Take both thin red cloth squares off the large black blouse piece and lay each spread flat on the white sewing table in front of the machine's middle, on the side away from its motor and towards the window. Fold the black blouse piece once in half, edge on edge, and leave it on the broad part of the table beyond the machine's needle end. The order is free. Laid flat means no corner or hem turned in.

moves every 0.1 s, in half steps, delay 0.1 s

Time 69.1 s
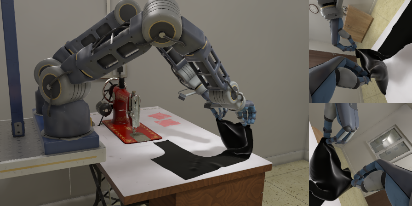C514 R586585512533592523559461571000t515533604i518545605m503544604r490544601e508498445 L567587539532592522430507571000t514467605i518455604m503456604r490456601e478488542

R422530458499500504500 L415524454503512506500e484480444
R426530456 L419524455e485486416
R430530457 L420524454501502501500e484494406
R432530459 L422524455e482502402
R432530459 L423526456e482512393
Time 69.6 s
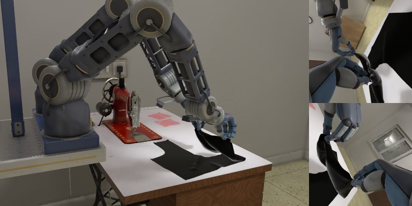C514 R566594500531593522559463572000t515533604i518545605m503544604r490544601e502493440 L545594526531593521437503577000t514467605i518455604m503456604r490456601e473483525

R438530461 L429528459e482524393
R442530465 L436528463e482530404
R446530470 L442530465e484534417
R452532472 L446532470e486538424
R457534473 L449536469e487544425
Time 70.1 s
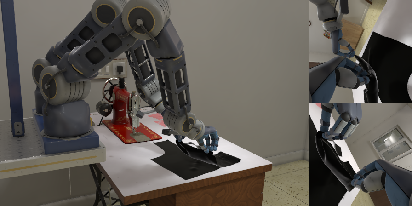C514 R550603490531593522559463572000t515533604i518545605m503544604r490544601e500495434 L527602515531593521437503577000t514467605i518455604m503456604r490456601e468489499

R458534475 L452536472e484552426
R464530480 L461534477e485554431
R473526485 L470530483e487552444
R480522487 L478526485e490544458
R484518491 L483522489e493536469
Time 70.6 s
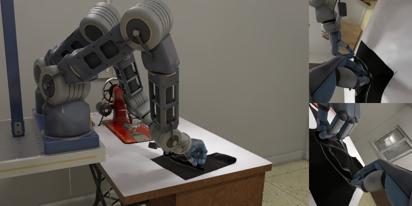C514 R540611484531593522559464572000t515533604i518545605m503544604r490544601e500502427 L516611509531593521437503577000t514467605i518455604m503456604r490456601e464502480

R490510496 Le497520486
L496502499
hold
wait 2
Rt498497500i500504501m500505501r499505501 Lt499503500i500497501m500496501r500495502
Rt497487500i500514501m500513501r499512501 Lt499513500i499487501m500488502r500488501
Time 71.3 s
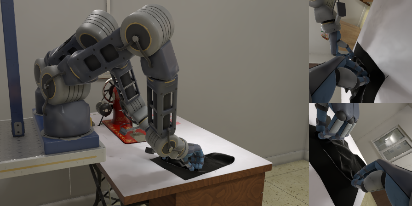C514 R539614483531593522559464572000t515533604i518545605m503544604r490544601e500504426 L514614507530593522437503577000t514467605i518455604m503456604r490456601e462506476

Lt499513499m500488501
Rt499492500i500508500r500508501 Lt500509500i500492500r500492500
Lt500503500i500498500m500497500
Ri500499500
Lt500499500
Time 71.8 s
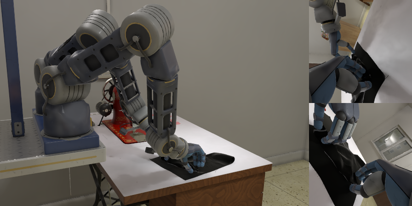C514 R539614483531593522559464572023t512522604i518557605m503557605r489557603e500504426 L514614507530593521437503577023t513479604i518443605m503443605r490444602e462506476

R500498503499500501500 L499498501499500501500
R503496506496500504500 L503498503496500504500e507502504
R510496510489500512500 L506498505489500512500e515504511
R516498515485500519500 L507498507485500519500e525494529
R513500515485500522500 L507500507484500523500e531488540
R506500508487500520500 L503502506485500522500
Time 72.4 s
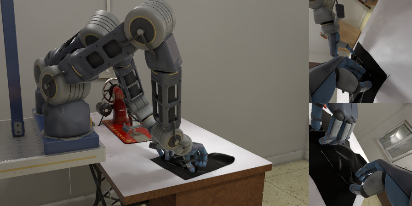C514 R541614485522596515562474574022t512522604i518557606m503557605r489557603e502500432 L515614508522596515436503577022t513478604i518443605m503443605r490443602e466506479

R500502503485500519500 L499504501488500519500
R496504499487500518500 L493504496488500516500
R483502489492500512500 L480502487492500512500
R470500480 L467500477
R461498472 L459498473
